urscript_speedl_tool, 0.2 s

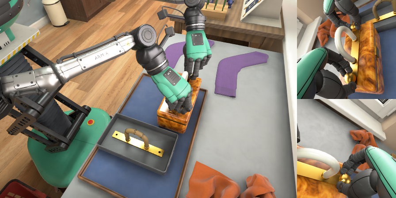R 69 423 320, 1 100 0, 80 0 -60, 17, tips 18 30 124, 23 59 125, 6 65 125, -10 42 56, -22 42 51. L 128 424 462, 0 100 -1, -9 1 100, 19, tips 18 -31 124, 24 -65 125, 7 -65 126, -10 -43 56, -22 -42 51. Camera 1270, -2 78 63, 100 3 0

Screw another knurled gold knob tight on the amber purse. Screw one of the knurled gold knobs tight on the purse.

speedl(in_tool([-0.002, -0.003, -0.033, 0.00, 0.00, 0.00]), a=5) # right
rq_move(203) # right
set_thumb([0.001, -0.011, 0.002]) # right
set_index([0.001, 0.009, 0.001]) # right
set_middle([0.001, 0.014, 0.001]) # right
set_ring([0.000, 0.000, 0.000]) # right
set_little([0.000, 0.000, 0.000]) # right
speedl(in_tool([0.000, 0.002, -0.039, 0.00, 0.00, 0.00]), a=5) # left
rq_move(197) # left
set_thumb([0.000, 0.010, 0.000]) # left
set_index([0.000, -0.009, 0.001]) # left
set_middle([0.000, -0.009, 0.002]) # left
set_ring([0.000, 0.000, 0.000]) # left
set_little([0.000, 0.000, 0.000]) # left
